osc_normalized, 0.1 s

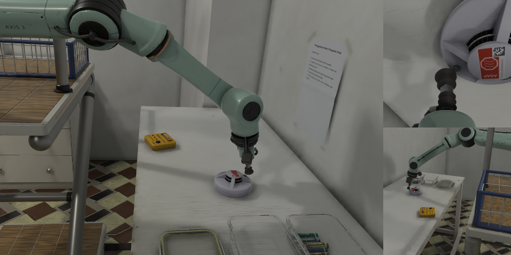R 302 728 36, -7 23 -97, -1 -97 -23, 40. Camera 1041 449 465, -92 14 -37, 12 99 7

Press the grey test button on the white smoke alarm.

[0.007, -0.020, 0.121, 0.000, 0.000, 0.000, -1.00]
